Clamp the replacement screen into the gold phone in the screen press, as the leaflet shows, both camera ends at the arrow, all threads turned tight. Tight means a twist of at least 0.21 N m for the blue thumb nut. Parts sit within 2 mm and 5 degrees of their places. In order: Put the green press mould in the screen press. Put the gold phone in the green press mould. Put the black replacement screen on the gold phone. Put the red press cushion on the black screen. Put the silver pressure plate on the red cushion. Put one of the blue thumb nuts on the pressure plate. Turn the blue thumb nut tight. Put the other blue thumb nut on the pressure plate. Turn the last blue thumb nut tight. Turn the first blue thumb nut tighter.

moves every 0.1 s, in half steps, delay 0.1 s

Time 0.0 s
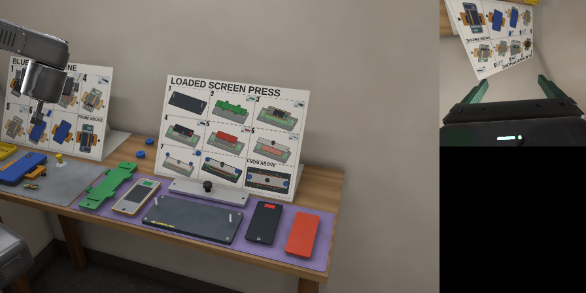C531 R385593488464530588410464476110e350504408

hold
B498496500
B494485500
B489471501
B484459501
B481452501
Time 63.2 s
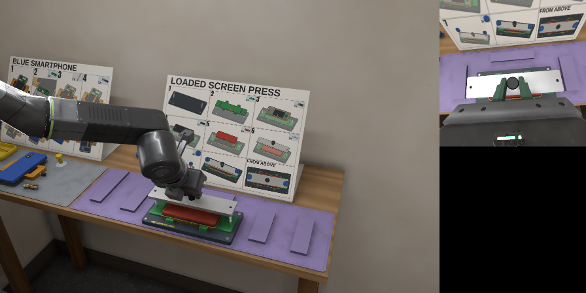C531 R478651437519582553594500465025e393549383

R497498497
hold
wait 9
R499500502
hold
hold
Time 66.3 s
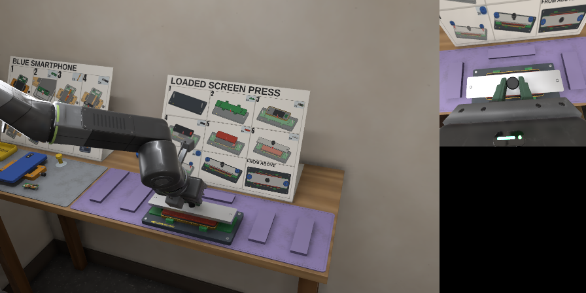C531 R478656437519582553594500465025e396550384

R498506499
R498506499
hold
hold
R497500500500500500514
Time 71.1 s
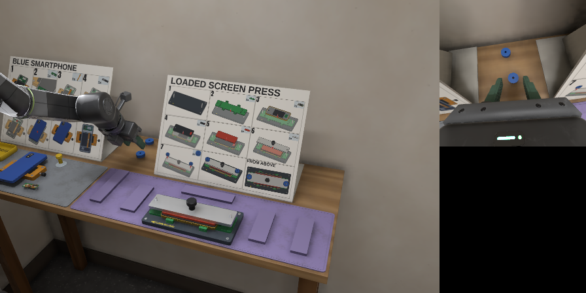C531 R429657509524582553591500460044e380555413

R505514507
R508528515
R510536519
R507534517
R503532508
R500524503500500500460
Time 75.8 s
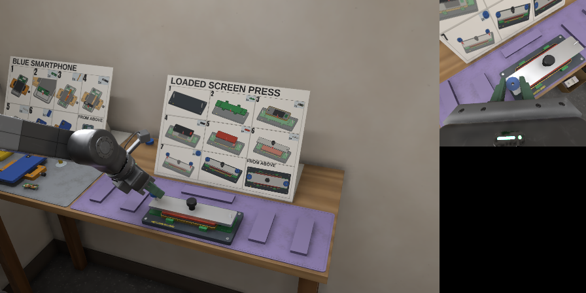C531 R456654445544582538565500424029e375546379

hold
hold
R500502500
R499506502499500502500
R499508502
R498506499
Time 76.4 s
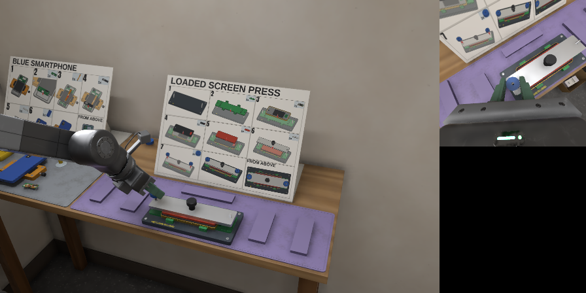C531 R455655446543582537565500424029e376546380

R498506499
R500506500
R500508500
R500510500
R500512500
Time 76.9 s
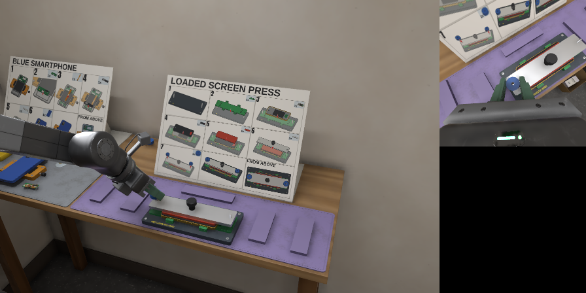C531 R455656445543582537565500424029e377546381

R502496501
R500490503
hold
hold
hold
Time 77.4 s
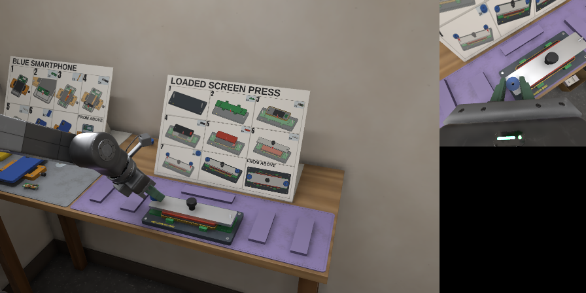C531 R455656445543582537565500424029e377546381

hold
R500496500
R500494500
R502494501
R502498501
hold
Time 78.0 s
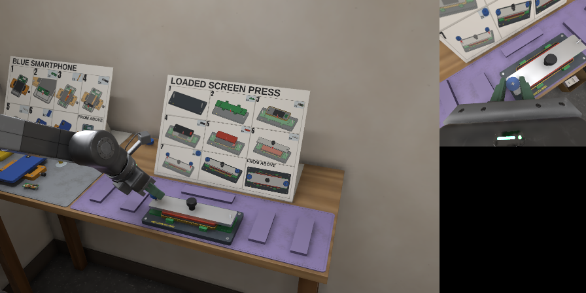C531 R456655446543582538565500424029e376546381

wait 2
R500500500
R500502500
R500504500
R498504499
R498508499
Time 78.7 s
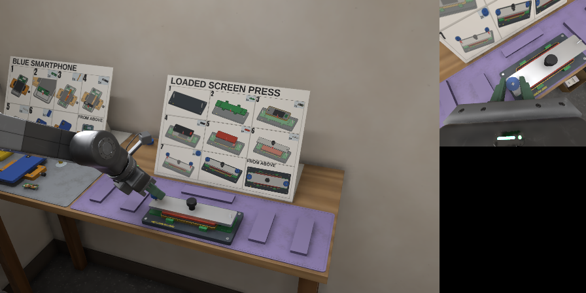C531 R456655446543582538565500424029e377546381

R498510499
R500500500500500500500
hold
hold
hold
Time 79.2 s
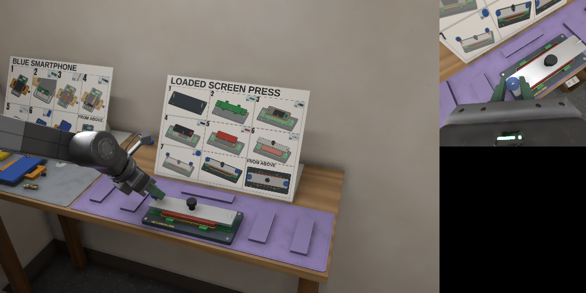C531 R456655446543582538565500424029e377546381

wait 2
R498498499499500502500
R498496499
R496496499
R494500498
hold
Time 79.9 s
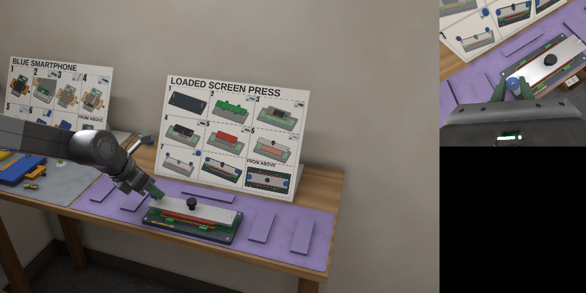C531 R455655445543582537565500424029e376546380

R498500499
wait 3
R498502499
R498504499
R500506500
R500508500
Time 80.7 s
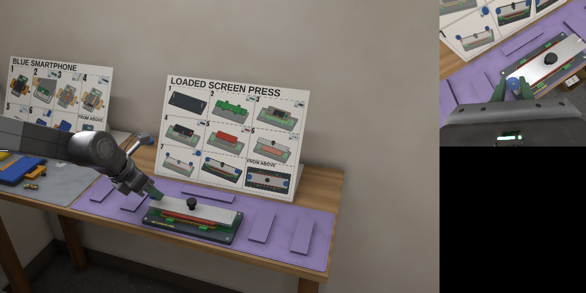C531 R455655445543582538565500424029e376546381

R500510500
R500508500
R498498499
hold
hold
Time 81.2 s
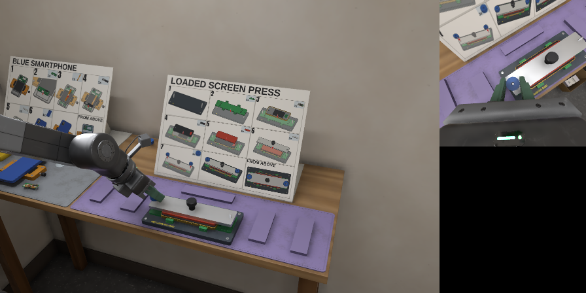C531 R455657445543582537565500424029e377546381

hold
hold
hold
R497498500500500500510
R497498500500500500509
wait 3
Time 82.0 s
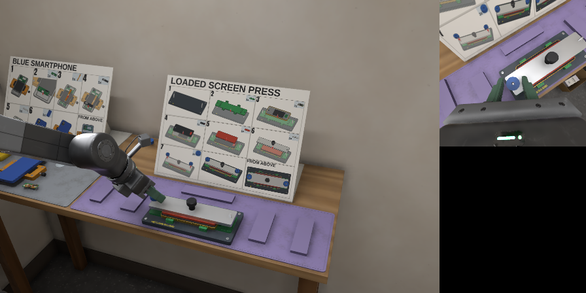C531 R455657445543582537565500424038e377546381

R500502500493500508500
R498504499484500518500
R498506499479500524500
R497506497478500526500
R496504499479500527500
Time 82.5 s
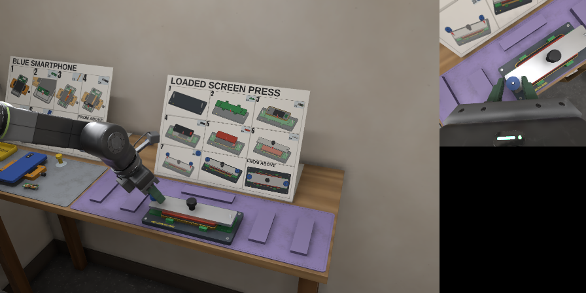C531 R455658445529592525565500424038e380547385

R496504499479500527500
R497502497478500526500
R497502497479500524500
R497502497480500523500
R497502497482500521462
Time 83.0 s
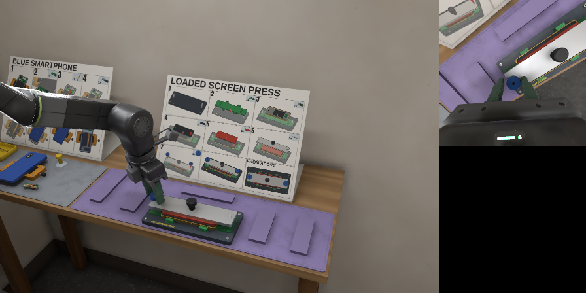C531 R454659444506600505565500424038e388550394

R498500499488502514500
R498500499496506505500
R497500497500534500500
R497500500502572501500
R497500500502594501500
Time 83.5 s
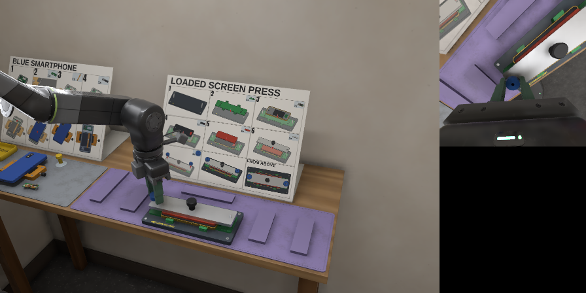C531 R454659444500600500542500409029e391552397

R497500500500600500500
R497500500500602500500
R496500502502602501500
R496500502501600498500
R496500502500600500500
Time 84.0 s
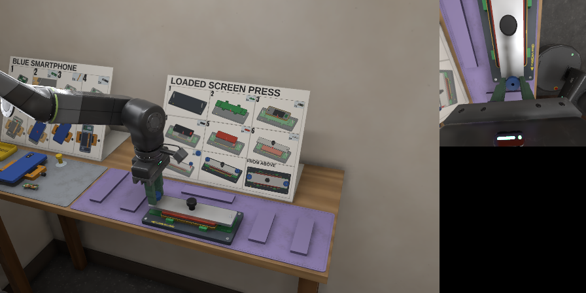C531 R454659444500600500451500413029e391552397

R496500502502600501500
R496500502503600500500
R496500502501602498500
R497498503500602500500
R497498503503600500500
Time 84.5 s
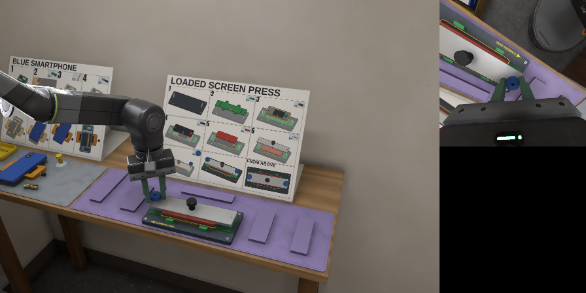C531 R454659444500600499400500490029e391552397

R497498503501598498510
R497498503501572498509
R497498503501534498500
R499500502500480500500
R500500500500428500500
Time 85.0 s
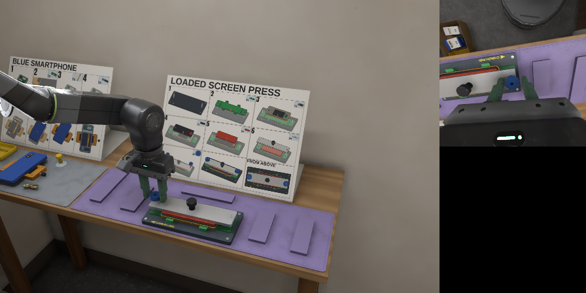C531 R454659444500600500406500533038e391552397

R500500497500400500500
R498498499501394498500
R498498499502394501500
R498498499500394500500
R498500499500394500500
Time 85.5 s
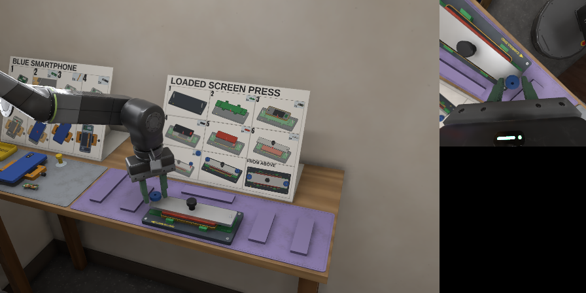C531 R454659444500600500420500440038e391551397

R498500499500392500500
R500500500500392500500
R498498499500394500500
R498498499500394500500
R498498499500394500500
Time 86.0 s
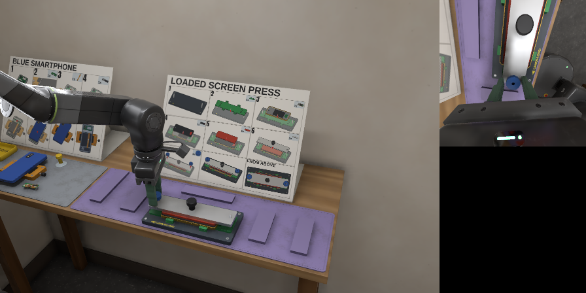C531 R454659444500600500510500400038e391551397

R498500499500394500500
R498500499500394500500
R498498499500394500500
R500498500500394500500
R500498500500394500500
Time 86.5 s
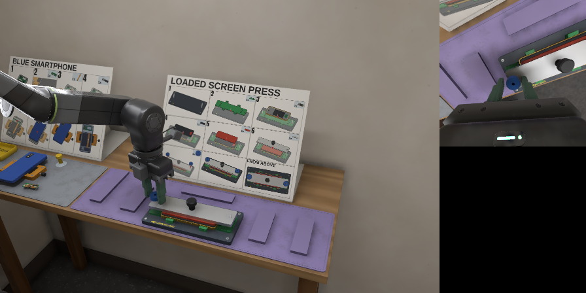C531 R454659444500600500590500455038e391552397

R498500499500392500500
R498498499501392498500
R498498499501394498500
R498498499500394500500
R498500499500394500500
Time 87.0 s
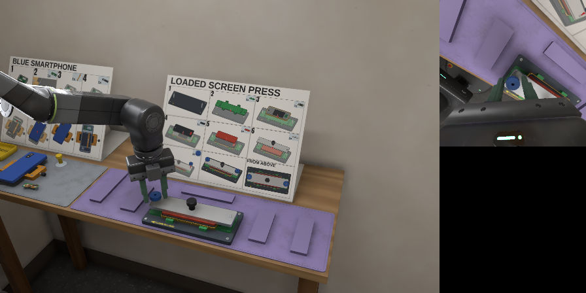C531 R454659444500600500585500553038e391551397

R498500499500394500500
R498498499500394500500
R500498500501394498500
R500500500501394498500
R498500499500392500500
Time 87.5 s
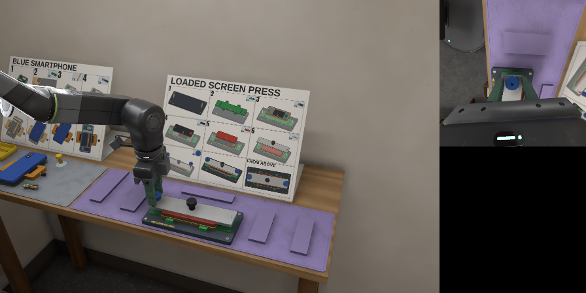C531 R454659444500600500500500600038e391551397

R498498499500394500462
R498498499500424500500
R498498499500464500500
R498500499500488500500
hold
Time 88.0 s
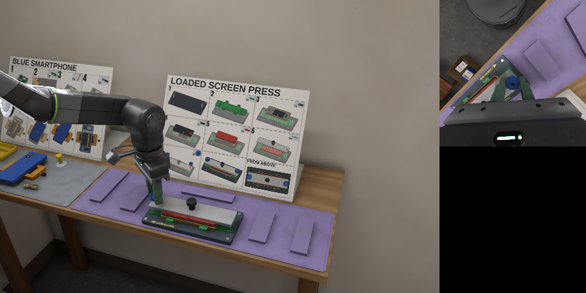C531 R454659444500600500446500584029e391552397

hold
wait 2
R499500502501546498500
R499500502501592498500
R499500502500606500500
R499500502500608500500
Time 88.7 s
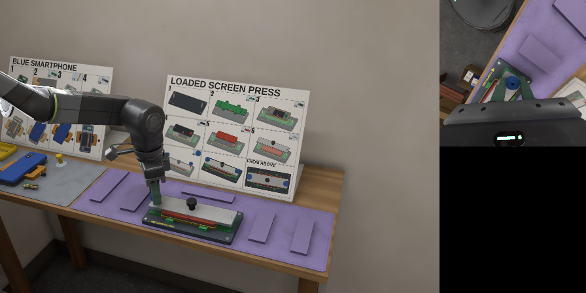C531 R454659444500600500486500599029e391552397

R499498502500608500500
R499498502500608500500
R499498502500610500500
R497498500500610500500
R497498500500608500500
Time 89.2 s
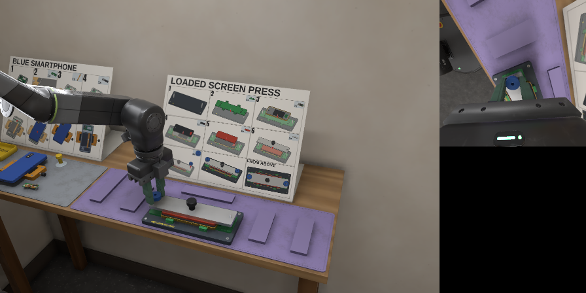C531 R454659444500600500577500564029e391552397

R497498500500608500500
R497498500500608500500
R497498500500608500500
R497498500500608500500
R497498500500610500500
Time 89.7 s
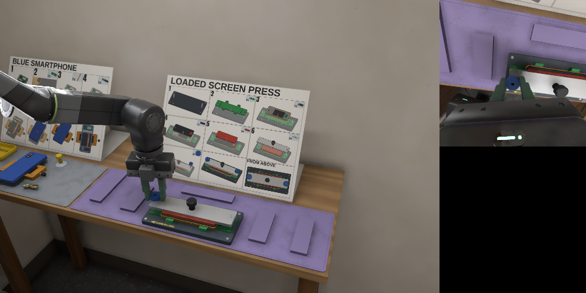C531 R454659444500600500595500469029e391551397

R497498500500610500500
R497498500500608500500
R497498500500608500500
R497498500500608500500
R497498500500608500500
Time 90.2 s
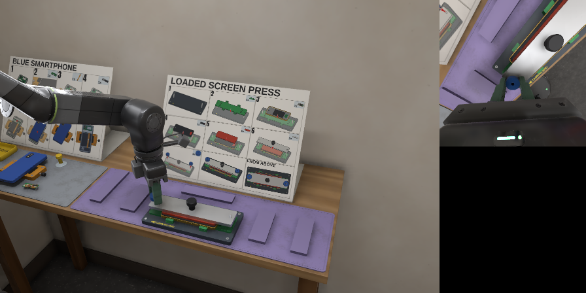C531 R454659444500600500524500403029e391552397

R497498500500610500500
R497498500500610500500
R497498500500608500500
R497498500500608500500
R497498500500608500500
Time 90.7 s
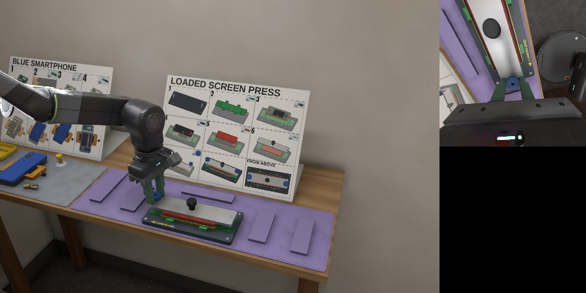C531 R454659444500600500430500429029e391552397

R497498500500608500500
R497498500500608500500
R499498502500610500500
R499498502500602500510
R499498502500566500509
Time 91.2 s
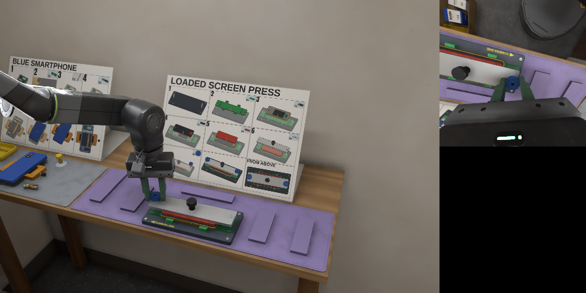C531 R454659444500600500402500522029e391552397

R499498502500522500500
R499498502500464500500
R497498500500418500500
R498498499500398500500
R498498499500394500500
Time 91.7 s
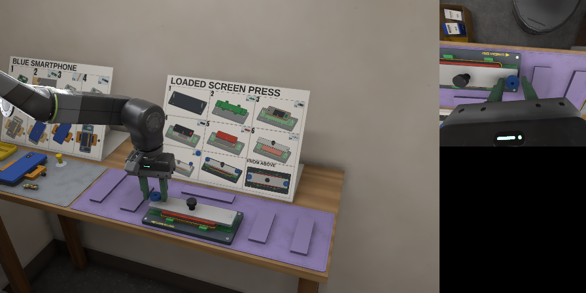C531 R454659444500600500400500500038e391552397

R498498499500394500500
R498498499502394501500
R498500499502392501500
R498500499500392500500
R498498499500394500500
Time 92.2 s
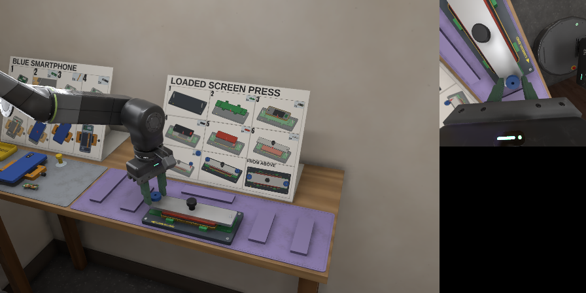C531 R454659444500600500448500415038e391552397

R500498500500394500500
R500500500501394498500
R498500499500394500500
R498498499500394500500
R498498499500394500500
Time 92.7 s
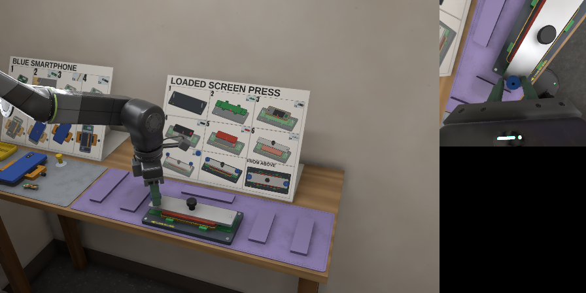C531 R454659444500600500544500410038e391552397

R498498499500394500500
R498500499500392500500
R498500499501392498500
R498498499501394498500
R498498499500394500500
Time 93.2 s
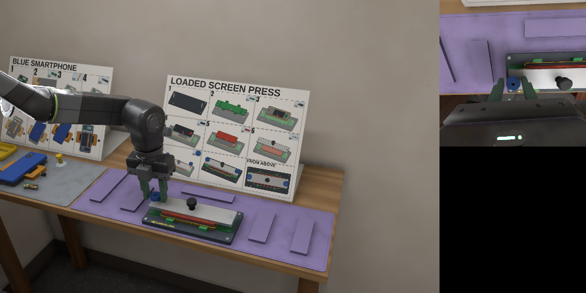C531 R454659444500600501600500491038e391551396

R500498500498394499500
R500500500500394500500
R498500499500394500500
R498498499501394498500
R498498499501394498500
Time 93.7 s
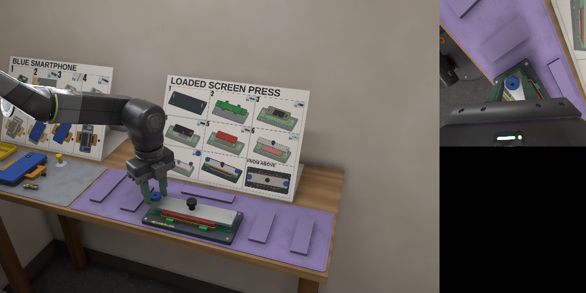C531 R454659444500600500561500580038e391551397

R498498499500394500500
R498500499500392500500
R498500499500392500500
R498498499500400500462
R500498500500436500500
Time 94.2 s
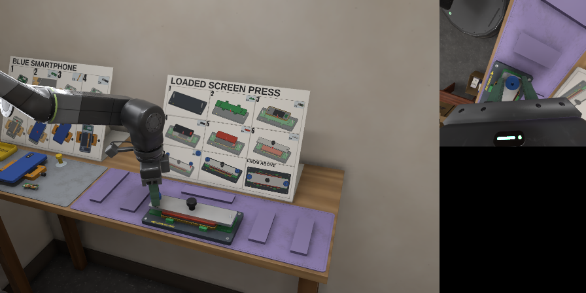C531 R454659444500600500464500593038e391552397

R500498500501474498500
hold
R498498499500498500500
hold
hold
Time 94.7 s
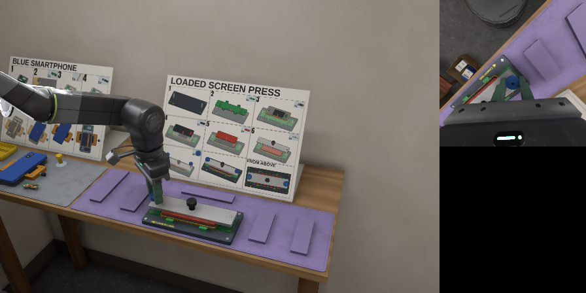C531 R454659444500600500446500584028e391552397

hold
hold
R497498500500546500500
R497498500500592500500
R497498500500606500500
R497498500500608500500
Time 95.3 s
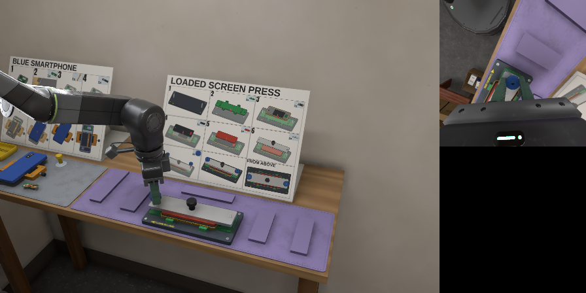C531 R454659444500600500496500600027e391552397

R497498500500608500500
R497498500500608500500
R497498500500608500500
R497498500500610500500
R497498500500610500500
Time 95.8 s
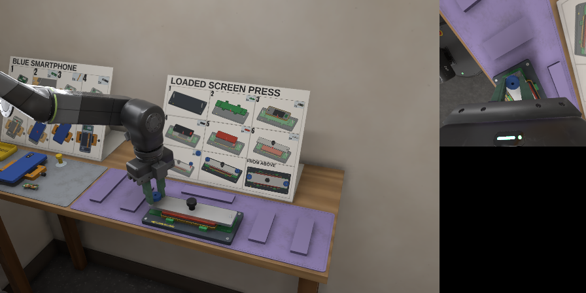C531 R454659444500600500583500556027e391551397

R497498500500608500500
R499498502502608501500
R499498502502608501500
R499498502500608500500
R499498502500608500500
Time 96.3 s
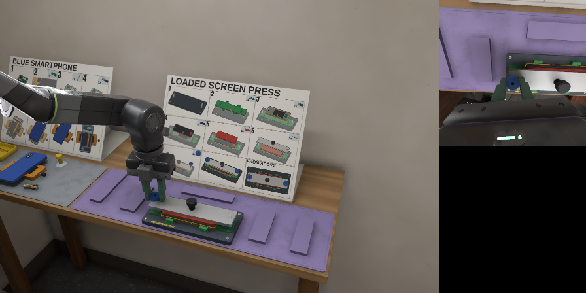C531 R454659444500600500595500469027e391552397

R499498502500608500500
R499498502500610500500
R499498502501610498500
R499498502501608498500
R499498502500608500500
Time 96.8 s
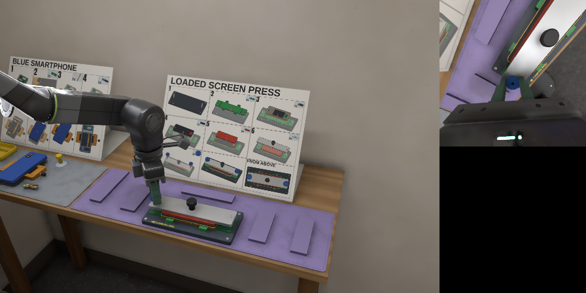C531 R454659444500600500513500401027e391552397

R499498502502608501500
R499498502502608501500
R499498502500608500500
R497498500500608500500
R497498500500608500500
